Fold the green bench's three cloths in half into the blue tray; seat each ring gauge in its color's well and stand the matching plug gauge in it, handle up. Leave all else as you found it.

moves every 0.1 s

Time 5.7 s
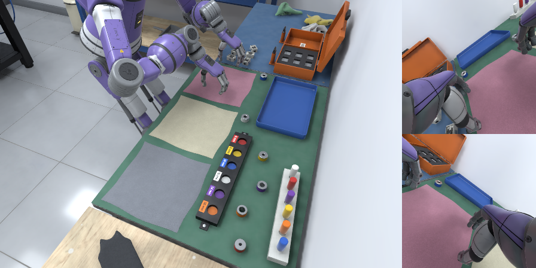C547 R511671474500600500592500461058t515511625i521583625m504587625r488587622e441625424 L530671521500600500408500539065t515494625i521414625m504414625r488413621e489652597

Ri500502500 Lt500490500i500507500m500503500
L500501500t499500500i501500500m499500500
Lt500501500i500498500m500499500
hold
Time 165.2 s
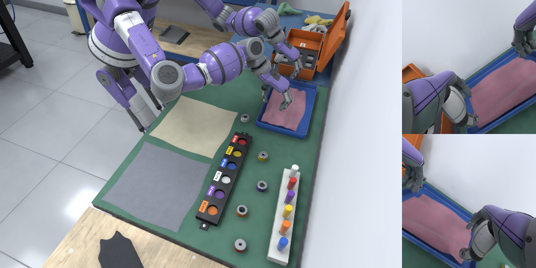C547 R564663441503600499592497461046t515516624i521578625m504578625r487578622e474621414 L583663485503600499408504539046t514484624i521422625m504423625r487422622e525640558

L500500500
hold
hold
R502506498t500501500i500499500m500499500r500499500 L502505498t501499500i500501500m500501500r500501500
R504511496t500502500i500498500m500498500r500498500 L503511496t501498500i500502500r500502500
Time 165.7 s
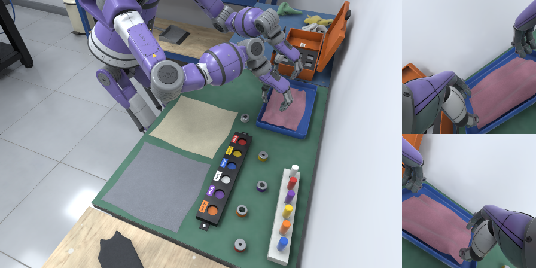C547 R565664441503600499592497461046t515516624i521577625m504577625r488578622e474621414 L583664484503600499408503539046t515484624i521423625m504423625r487422622e525640557

R504515495t500504500m500499500 L504514495t501495500
R504514495500500501500t500502500i500498500m500498500 L505513495500500501500t500498500m500502500r500502500
R504514495t500503500i500498500m500499500e502501501 L505513496t500497500i500502500
R505513496t501506500i500496500m500498500r500498500e502500501 L505513496t500494499i500504499m500503499r500502500
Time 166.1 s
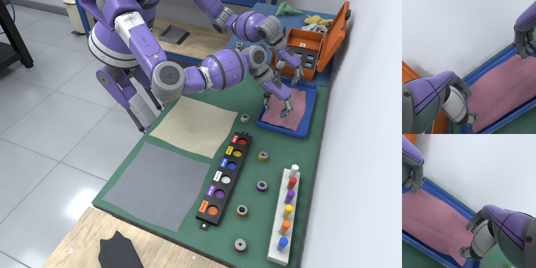C547 R567670439502600499592498461040t515520624i521574625m504575625r488576622e475622415 L585670482502600499408502539040t515480624i521425625m504425625r487424622e524641555

R505513495t500501500i500499500m500499500 L504514496t500499500i500501500m500501500r500501500
R504512496t500499500 L504512496500500500500t500502500
R502510497 L503510497
R501507499 L502507499
